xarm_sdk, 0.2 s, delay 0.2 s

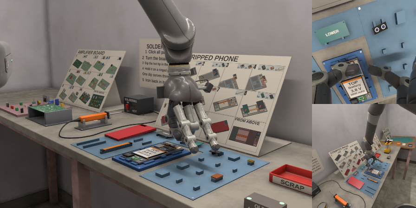R 575 112 42, 2 -8 -100, 3 -100 8, 16, tips 0 -22 158, 30 117 164, 0 17 160, -30 122 160. Base. Camera 204 -671 308, 35 92 -19, 94 -35 0
arm.set_servo_cartesian([574.8, 112.3, 42.4, 175.5, -1.2, 2.0])
arm.set_gripper_position(88)
arm.move_thumb(0.0, -21.7, 157.7)
arm.move_index(30.3, 117.2, 163.5)
arm.move_middle(0.0, 17.4, 159.6)
arm.move_ring(-30.3, 121.6, 159.8)
base.move(0.0, 0.0, 0.0)

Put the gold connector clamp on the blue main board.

arm.set_servo_cartesian([650.7, 40.9, 46.0, 179.0, -1.4, -38.6])
arm.set_gripper_position(85)
arm.move_thumb(0.0, -21.2, 157.8)
arm.move_index(30.3, 124.2, 157.5)
arm.move_middle(0.0, 17.4, 159.7)
arm.move_ring(-30.3, 123.6, 157.6)
